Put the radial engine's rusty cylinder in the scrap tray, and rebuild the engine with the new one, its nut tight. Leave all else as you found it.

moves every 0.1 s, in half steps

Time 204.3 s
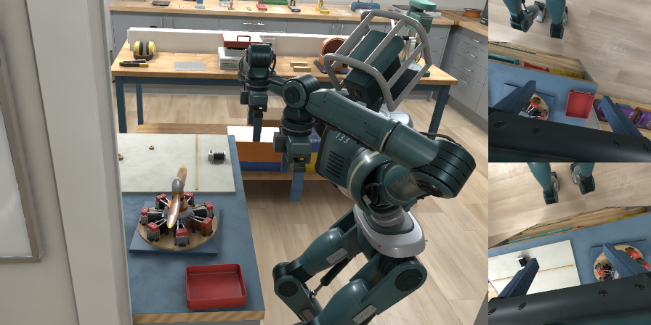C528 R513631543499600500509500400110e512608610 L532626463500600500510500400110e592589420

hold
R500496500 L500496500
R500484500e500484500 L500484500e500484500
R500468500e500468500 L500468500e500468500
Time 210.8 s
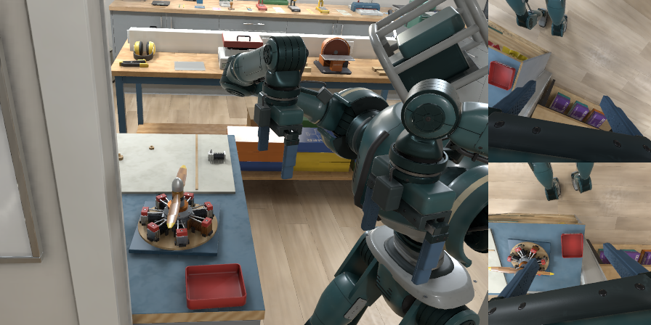C528 R520604446499600500534500406110e502581512 L558599375499600500535500406110e627562348

hold
hold
hold
hold
R497502503500506500460
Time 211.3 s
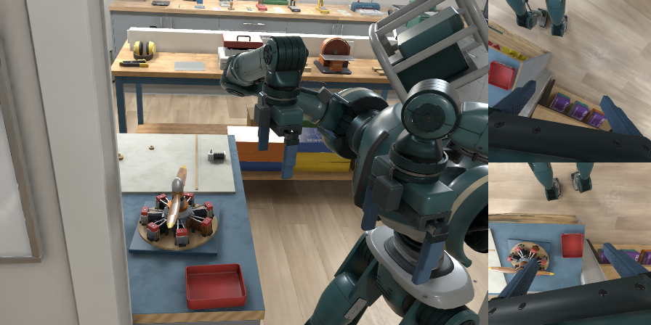C528 R520604446499600500534500406110e502581512 L558599375499600500535500406110e627562348

R482508516500534500460e511470538
R465516531500564500460e525444570
R456520542500586500460e535436577
R454522543500600500460e530456566
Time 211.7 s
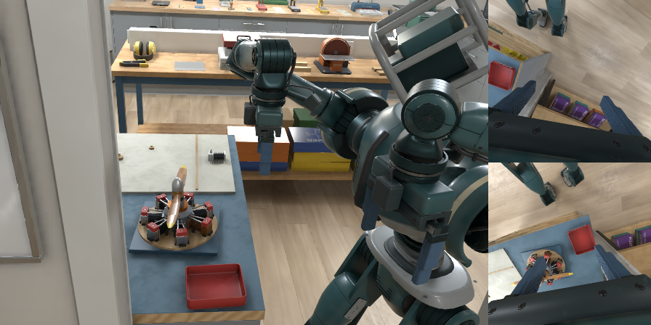C528 R514607452499600500492500400078e506572524 L558599375499600500535500406110e627562348

R456520540500604500466e519482551
R459518537500604500500e512494540
R462516534500604500500e510496535
R464516534502604501500e511496530
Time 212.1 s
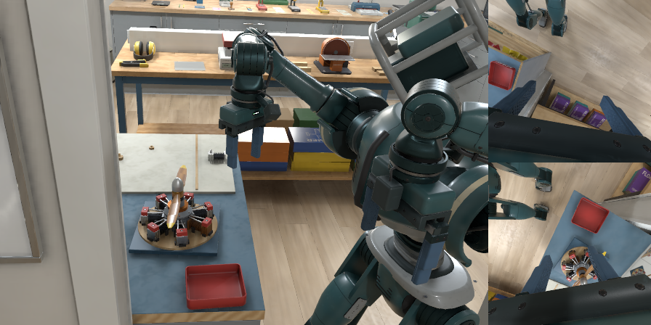C528 R505611460500600500424500435057e510569533 L558599375499600500535500406110e627562348

R463516532502604501500e512496528
R465516531500604500500e512494526
R467516530500604500500e512494526
R467516530501604502500e511496522
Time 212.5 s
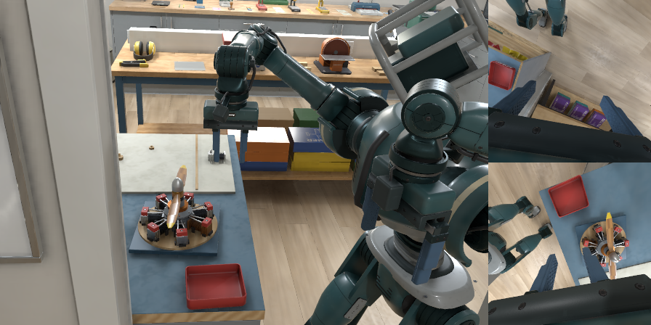C528 R497615467501600500400501508044e512568539 L558599375499600500535500406110e627562348

R467516529502604501500e512496519
R467516529502604499500e511496517
R467514530500604500500e506504519
R467514530501604502500
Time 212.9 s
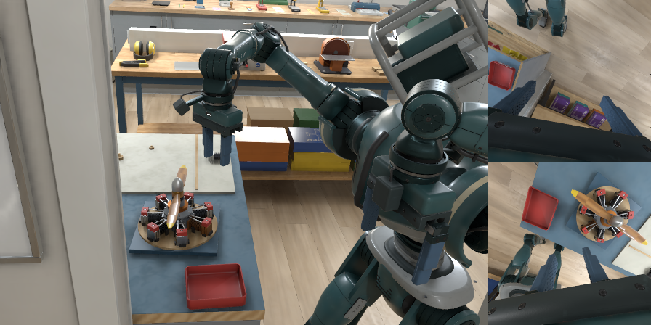C528 R490618473501600500436501577044e514568544 L558599375499600500535501406110e627562348

R467516530502604501500
R467516529502604501500
R465516529501604502500
R465516531500604500500e510494512
